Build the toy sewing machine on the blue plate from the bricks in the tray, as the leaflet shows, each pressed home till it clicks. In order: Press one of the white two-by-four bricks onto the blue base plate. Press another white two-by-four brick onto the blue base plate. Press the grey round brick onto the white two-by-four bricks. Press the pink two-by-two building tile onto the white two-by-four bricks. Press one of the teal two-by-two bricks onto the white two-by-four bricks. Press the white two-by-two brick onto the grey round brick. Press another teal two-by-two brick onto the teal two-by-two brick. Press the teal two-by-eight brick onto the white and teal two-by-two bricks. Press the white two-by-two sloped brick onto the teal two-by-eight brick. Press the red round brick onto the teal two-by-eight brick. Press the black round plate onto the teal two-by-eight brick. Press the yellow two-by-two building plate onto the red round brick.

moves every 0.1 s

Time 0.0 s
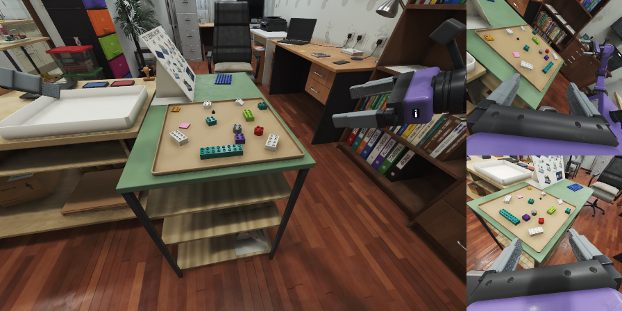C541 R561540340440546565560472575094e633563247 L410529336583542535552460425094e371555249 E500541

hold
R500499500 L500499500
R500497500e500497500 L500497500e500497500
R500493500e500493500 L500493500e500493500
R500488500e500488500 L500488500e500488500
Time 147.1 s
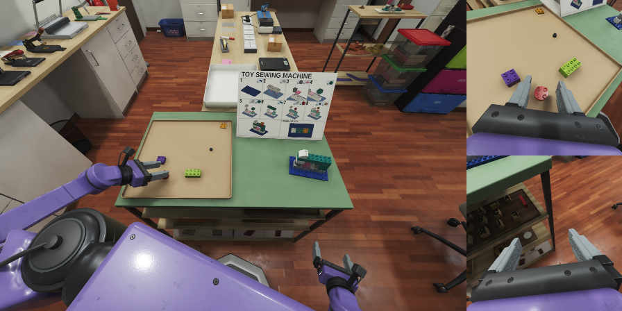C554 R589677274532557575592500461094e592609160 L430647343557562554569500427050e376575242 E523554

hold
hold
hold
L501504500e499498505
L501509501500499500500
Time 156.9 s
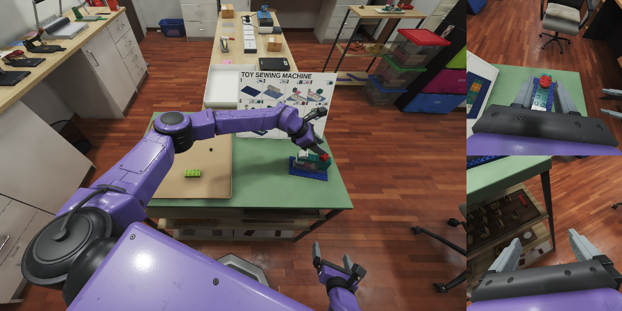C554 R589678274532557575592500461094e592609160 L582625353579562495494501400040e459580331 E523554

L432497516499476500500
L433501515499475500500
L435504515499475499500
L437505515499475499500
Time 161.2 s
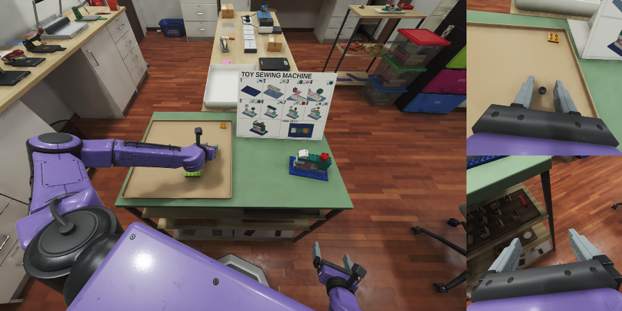C554 R589677274532557575592500461094e592609160 L475656379519562576597500476040e396581312 E523554

hold
L500500500500500500460
hold
hold
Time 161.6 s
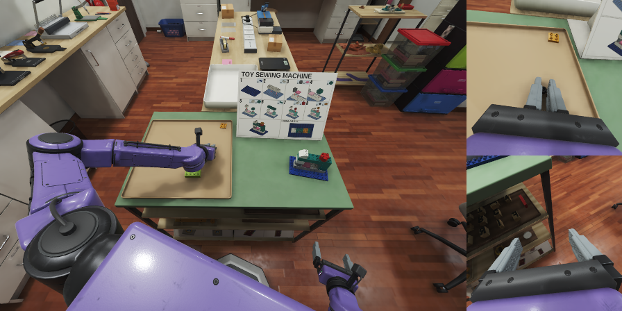C554 R589677274532557575592500461094e592609160 L475656379519562576597500476015e396581312 E523554

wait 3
L500490500
L501480500
L508467497
L519460492
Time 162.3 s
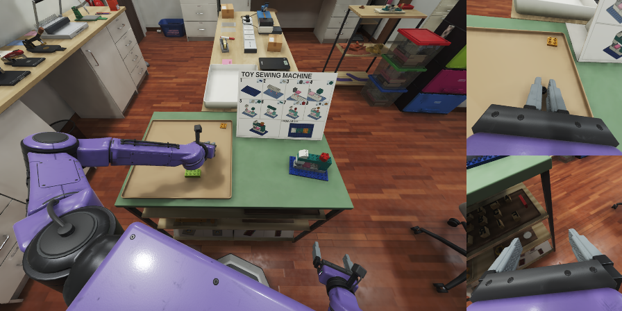C554 R589677274532557575592500461094e592609160 L476651379519562576597500476015e395579311 E523554

L534458486
L546461481e523498520
L555467478
L559472476500499501500
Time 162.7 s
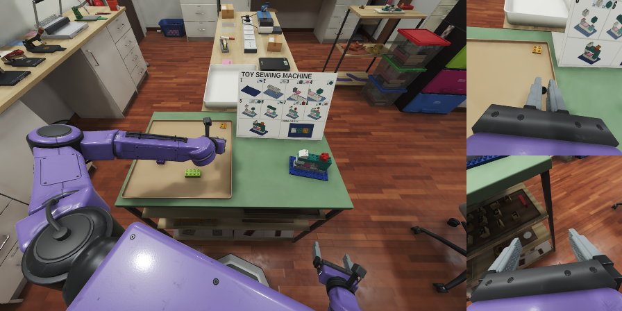C554 R589677274532557575592500461094e592609160 L488638374519562576597500476015e400578316 E523554

L561475475
L562477474
L563479474501499500500
L564480473
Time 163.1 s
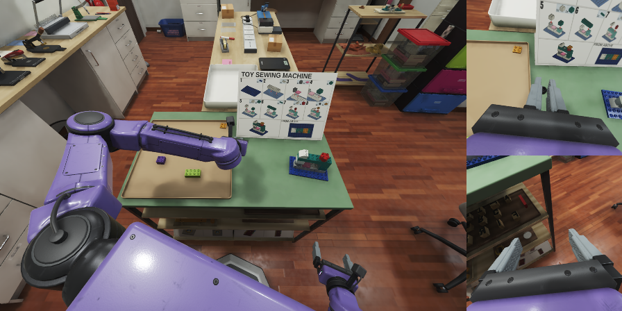C554 R589677274532557575592500461094e592609160 L508631366518562576597500477015e417577326 E523554

L564482473e567497520
L564483473e569495515
L565485473e569494510
L565486473e572494504
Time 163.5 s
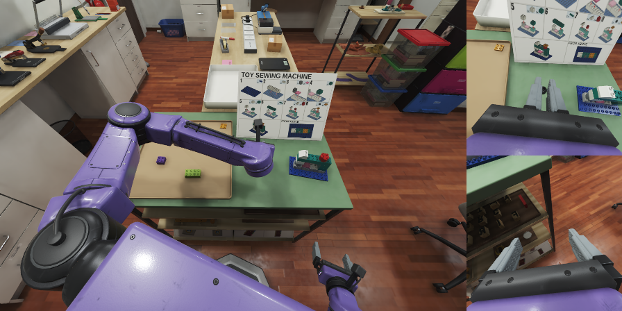C554 R589678274532557575592500461094e592609160 L529626358517561577597501477015e439575332 E523554

L565488472
L565490472500500500500
L565492472
L565493473
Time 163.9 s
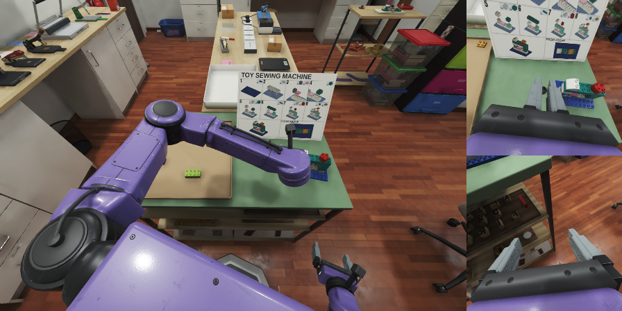C554 R589678274532557575592500461094e592610160 L550623349517562577598501478015e461574331 E523554

L563495473500499499500
L559498475
L551503478
L541507482
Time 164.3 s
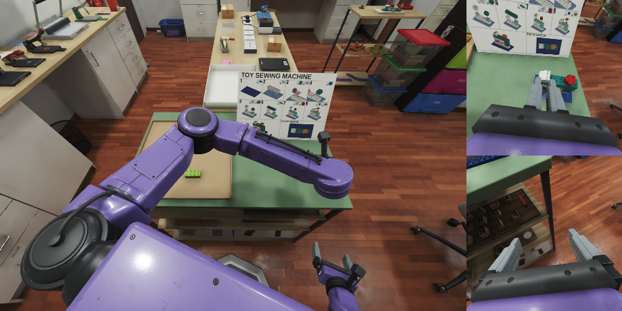C554 R589678274532557575592500461094e591610160 L569622341516562577598501479015e481574324 E523554

L529511488
L518513493
L509512497
L504508499
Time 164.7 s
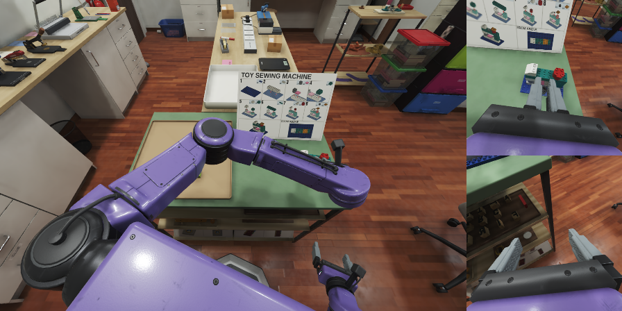C554 R589678274532557575592500461094e591610160 L577625338516561577598500479015e488577319 E523554

hold
L500502500
hold
L500501500
hold
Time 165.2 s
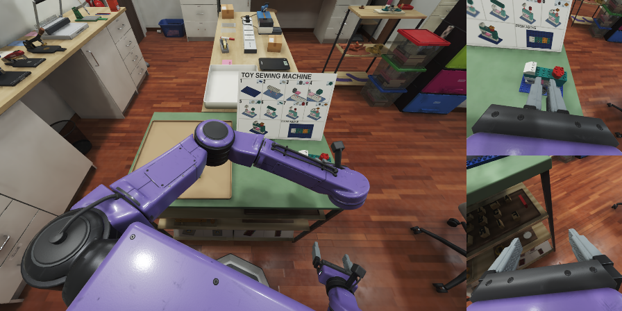C554 R589678274532557575592500461094e592610160 L577627338517561577598500479015e489578318 E523554

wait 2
L500500503
L501501507
L502504513
L504506518
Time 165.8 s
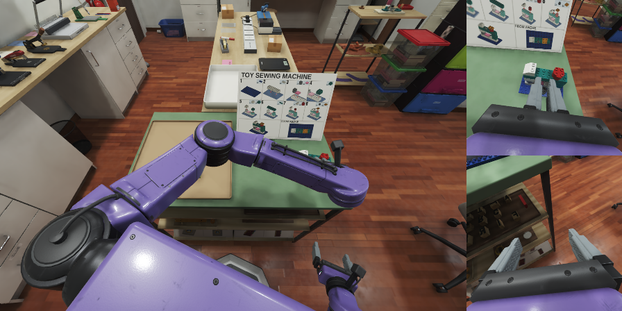C554 R589678274532557575592500461094e592610160 L578627339517561577598500479015e489579318 E523554

L504510523
L505512525
L505514526
L505514524
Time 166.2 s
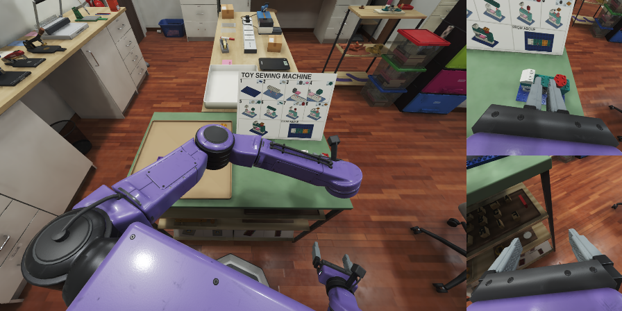C554 R589678274532557575592500461094e592610160 L579631347516562577598500479015e489582318 E523554

L504513520
L503511514
L502507509
L501505504
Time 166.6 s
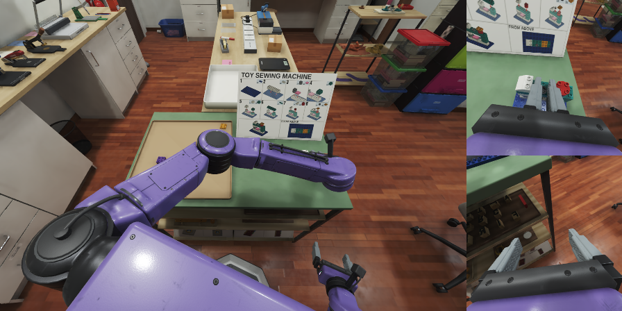C554 R589678274532557575592500461094e592610160 L580634353517561577598500479015e489585317 E523554

L500504501
L500503500
L500504500
L500504500
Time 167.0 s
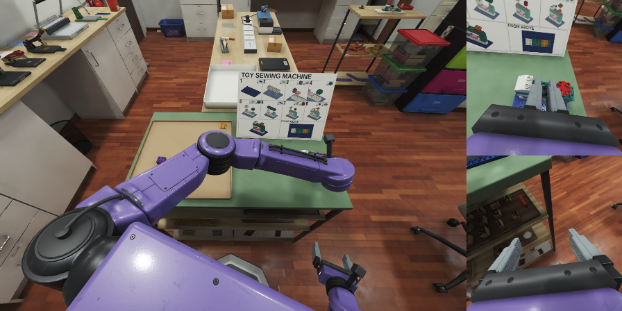C554 R589678274532557575592500461094e592610160 L580636353517561577598500479015e489585317 E523554

L500506500
L500507500
L500509500
L500509500
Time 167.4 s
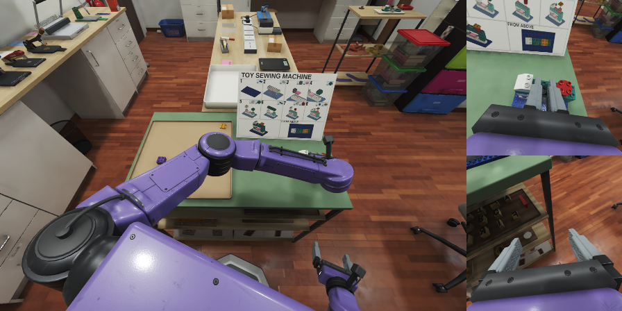C554 R589678275532557575592500461094e592610160 L581637353517561578598500479015e490586316 E523554

L500509500
hold
L500509500498500501500
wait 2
L500505500
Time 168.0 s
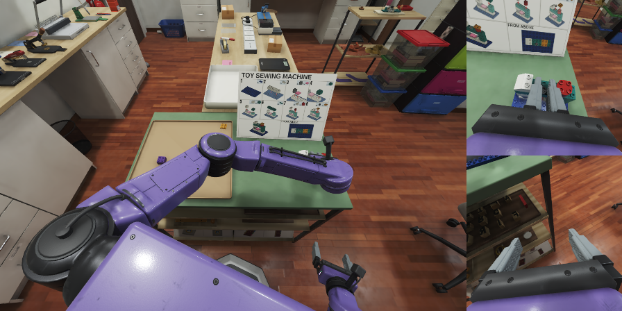C554 R590678275532557576592500461094e592610161 L581637353517560578598500479015e490586317 E523554

L500501500
hold
L500501500498500501510
L499500500499500500505
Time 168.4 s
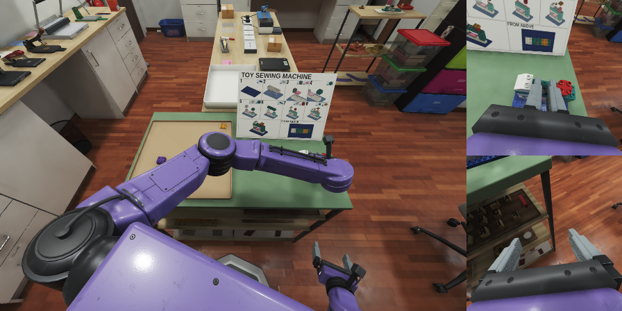C554 R589678274532557575592500461094e592610160 L581637353517561577598500479024e490586316 E523554

hold
hold
hold
L500498500
L500495500e499501501
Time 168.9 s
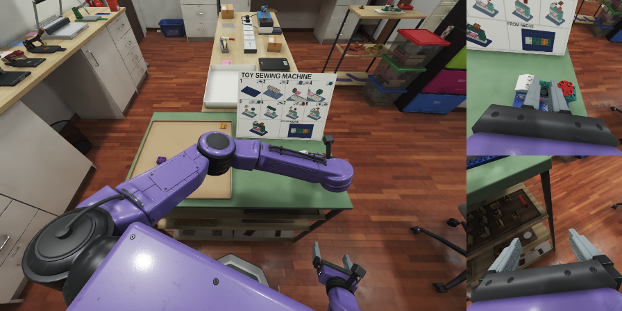C554 R589678274532557575592500461094e592610160 L580637353517562577598500479020e489586317 E523554

hold
L500496500
hold
hold
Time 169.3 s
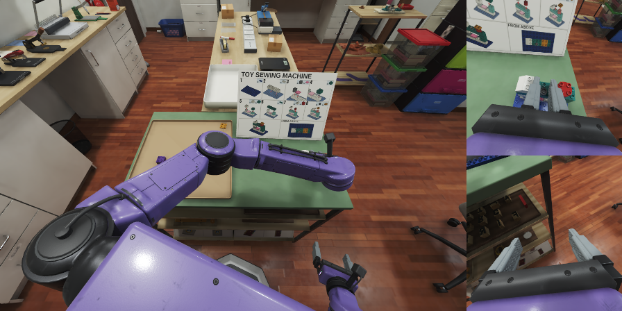C554 R589677274532557575592500461094e592609160 L580635353517562577598500479020e489585317 E523554

L500500500500500500480
hold
hold
hold
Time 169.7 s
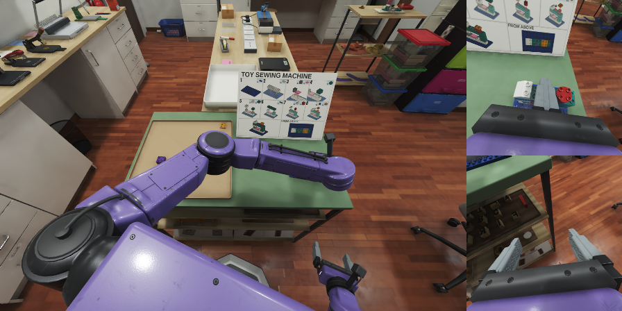C554 R589677274532557575592500461094e592609160 L581635353517562577598500479000e489585317 E523554

hold
L500502500
L500505500
L500507500
L500508500
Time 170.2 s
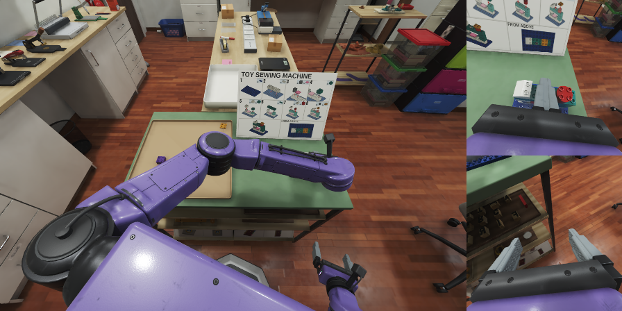C554 R589677274532557575592500461094e592609160 L581636353517562577598500479000e489586316 E523554

hold
L499505500
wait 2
L499503501
L499501501
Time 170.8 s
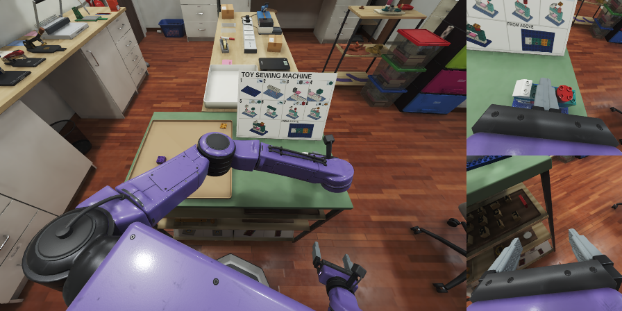C554 R589677275532557576592500461094e592609160 L581636353517561577598500479000e489586317 E523554

L499500501
L499500501499500501519
hold
hold
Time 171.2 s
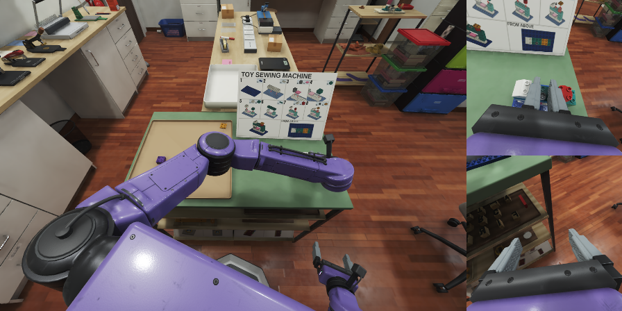C554 R589677274532557575592500461094e592609160 L580636353517562577598500478019e489586317 E523554

hold
L500499500
L500491500
L498481500
L488471499
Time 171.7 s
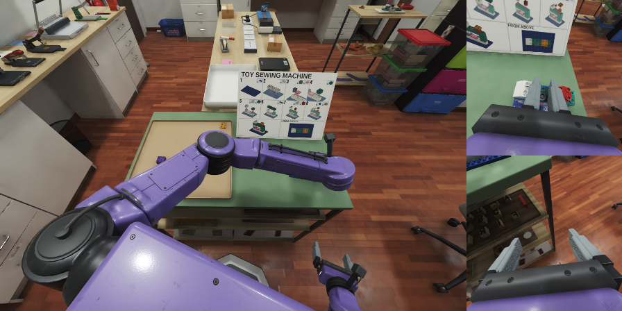C554 R589677274532557575592500461094e592609160 L580634353517562577598500479019e489585317 E523554

L475467498501500500531
L457472497
L443480496
L434488495501499500500
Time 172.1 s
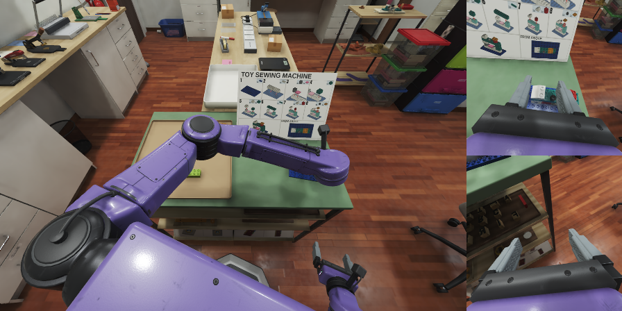C554 R589677274532557575592500461094e592609160 L569625352517561577598500478050e478578325 E523554

L430494495
L429499495501499500500
L428502496501499500500
L428504500501499500500e434495510
